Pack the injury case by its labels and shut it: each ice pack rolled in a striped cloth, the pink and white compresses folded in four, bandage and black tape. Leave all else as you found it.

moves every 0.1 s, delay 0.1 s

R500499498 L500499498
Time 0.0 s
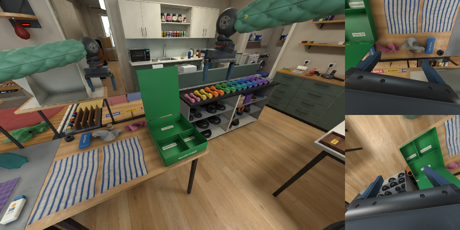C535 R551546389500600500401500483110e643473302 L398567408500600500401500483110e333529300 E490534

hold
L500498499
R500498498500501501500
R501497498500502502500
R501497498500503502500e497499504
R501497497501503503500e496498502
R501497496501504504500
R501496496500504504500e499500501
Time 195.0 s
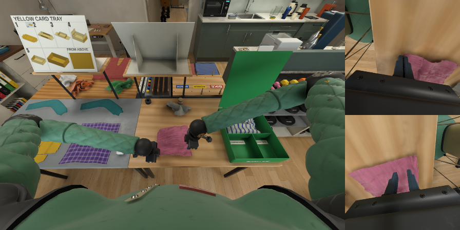C552 R523676323488599499501499400025e643570337 L474689312521597514500486599002e341604311 E500552

hold
hold
R501500499
hold
hold
hold
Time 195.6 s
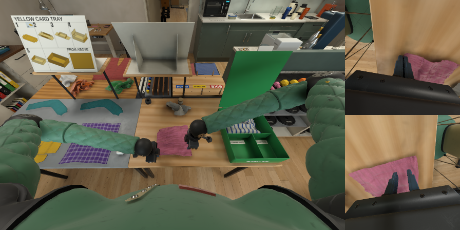C552 R523677323488599499501499400025e643570337 L473689312521597514500486599002e341604311 E500552

R488498508495500498475
R475497516489499496500
R467496521487499495500
R468497519488500495500e457496528
R468497516488500495500e457498526
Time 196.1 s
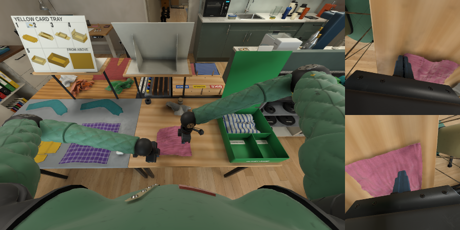C552 R513676329494599485501485401000e632568345 L474689312521597514500486599002e341604311 E500552

R467497514488499496500
R466498512489499497500
R465501510489500498500
R463504508490500499500
R465508506492500500500e464520510
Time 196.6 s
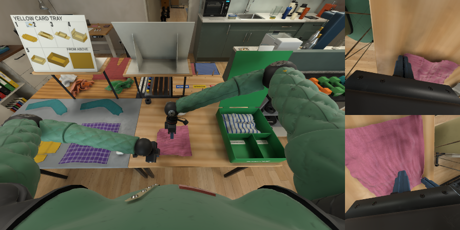C552 R495676336500593464500464407000e611570356 L474689312521597514500486599002e341604311 E500552

R468510505493500501500e467518508
R473510502494500501500
R480507501496500500500
R486504499497500500500
R493501499
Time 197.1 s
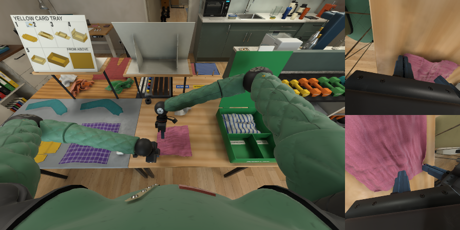C552 R481681338501589454500454411000e596579359 L474689312521597514500486599002e342604310 E500552

hold
hold
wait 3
R502499499
hold
hold
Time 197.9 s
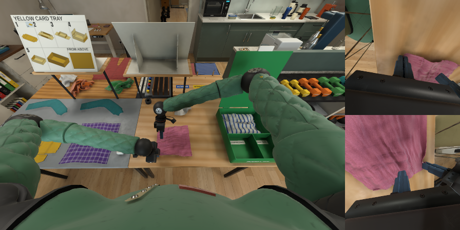C552 R480681338500588453500453412000e594580360 L474689312521597514500486599002e342604311 E500552

hold
R501502499
R501505499
R500509499
R500511498
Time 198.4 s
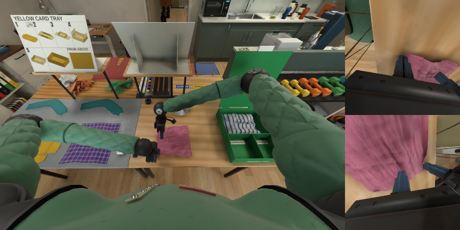C552 R480683338500588453500453412000e594581359 L474689312521597514500486599002e342604311 E500552

R500511497
R500509498
R500506499
R500504499
hold
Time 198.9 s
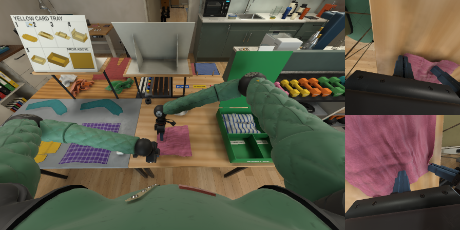C552 R479688338500588453500453412000e593585359 L474689312521597514500486599002e342604311 E500552

hold
hold
R500499502e496500501
R499499505e495501501
R499499509e495501501
R499500511e495502501
